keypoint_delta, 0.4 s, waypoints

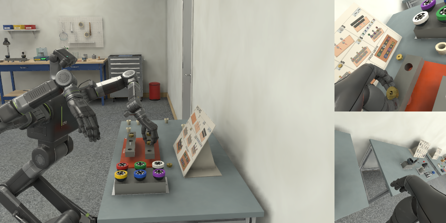R -304 385 1104, 0 100 1, 72 0 -70, 96, tips 15 -12 123, 21 106 124, 4 106 125, -13 107 122, -28 104 102. L -105 611 1605, -1 100 1, -87 -1 49, 22, tips 15 -28 124, 24 -65 126, 6 -65 126, -9 -40 59, -21 -40 53. Base. Camera 706, 0 26 97, 100 1 0

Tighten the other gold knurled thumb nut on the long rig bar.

R500500500499501499499501499 L499500500525500504477499496t500484495i499509497m500508497r499499498l500499498 B500500500
